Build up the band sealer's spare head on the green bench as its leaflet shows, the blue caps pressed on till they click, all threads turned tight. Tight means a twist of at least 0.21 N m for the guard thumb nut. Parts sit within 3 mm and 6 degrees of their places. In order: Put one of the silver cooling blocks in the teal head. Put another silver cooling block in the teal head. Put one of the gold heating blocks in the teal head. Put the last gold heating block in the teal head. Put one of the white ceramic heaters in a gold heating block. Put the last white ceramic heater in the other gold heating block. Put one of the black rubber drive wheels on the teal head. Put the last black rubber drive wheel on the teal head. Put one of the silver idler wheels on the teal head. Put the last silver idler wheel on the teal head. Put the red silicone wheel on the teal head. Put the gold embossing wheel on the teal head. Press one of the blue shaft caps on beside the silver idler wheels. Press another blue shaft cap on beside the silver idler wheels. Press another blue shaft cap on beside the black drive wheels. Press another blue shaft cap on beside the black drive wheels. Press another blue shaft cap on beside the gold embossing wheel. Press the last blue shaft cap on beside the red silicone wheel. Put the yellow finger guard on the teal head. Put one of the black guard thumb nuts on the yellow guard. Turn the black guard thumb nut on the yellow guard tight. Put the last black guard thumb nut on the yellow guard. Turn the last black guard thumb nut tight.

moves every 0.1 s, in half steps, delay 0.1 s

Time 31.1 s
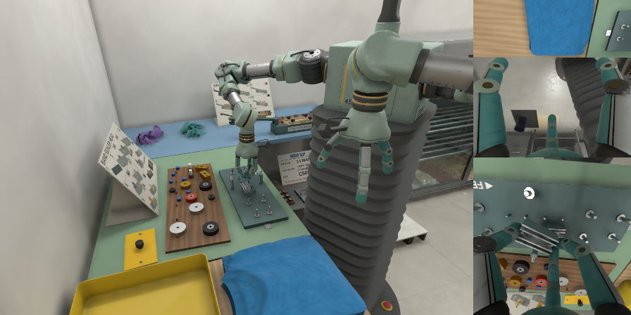C527 R503643488499600500481500402038t500440646i507508649m492508647e487555549 L560579376500600500428500569142t500582647i571459647m429459647e621529343

R541528476500442500500e456476400
R535536478502442500500e460484396
R525538487502454500500e471494415
R514530495502470500500e483498443
R508520500
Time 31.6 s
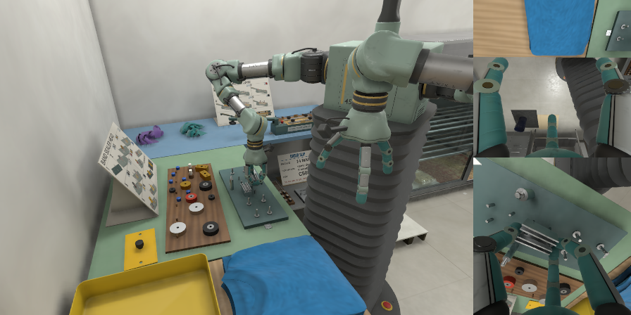C527 R511648483499600500518500402038t500440646i507508649m492508647e480551532 L560579376500600500428500569142t500582647i571459647m429459647e621529343

R504514502
R504508502500498500500
R504506502
hold
hold
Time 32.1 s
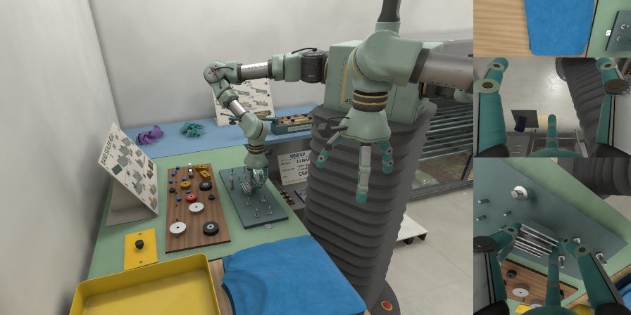C527 R512652483499600500528500404038t500440646i507508649m492508647e479552528 L560578376500600500428500569142t500582647i571459647m429459647e621529343

hold
hold
hold
hold
R502498502
hold
hold
R502498502
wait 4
R502496500500500498500
